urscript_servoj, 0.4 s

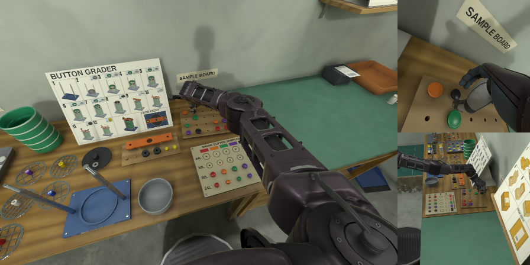R joints 74 19 -92 42 48 -58 74, 688 -208 39, 0 0 -100, 83 -56 0, 31, tips 12 18 105, 20 61 105, 5 62 105, -9 34 55, -18 34 49. Torso joints 667. Base. Head -20 51. Camera 123 -28 582, 59 -21 -78, -34 -94 0
servoj([1.2900, 0.3355, -1.6100, 0.7270, 0.8442, -1.0051, 1.2833])
rq_move(157)
set_thumb([0.012, 0.018, 0.105])
set_index([0.020, 0.061, 0.105])
set_middle([0.005, 0.062, 0.105])
set_ring([-0.009, 0.034, 0.055])
set_little([-0.018, 0.034, 0.049])
set_torso([0.667])
set_base([0.000, 0.000, 0.0000])
set_head([-0.3503, 0.8893])

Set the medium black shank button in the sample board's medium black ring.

servoj([1.2695, 0.3121, -1.6087, 0.6776, 0.8391, -0.9742, 1.2736])
rq_move(182)
set_thumb([0.012, 0.023, 0.105])
set_index([0.020, 0.057, 0.105])
set_middle([0.005, 0.058, 0.105])
set_little([-0.018, 0.033, 0.049])
set_base([0.000, 0.000, 0.0001])
set_head([-0.3481, 0.8894])
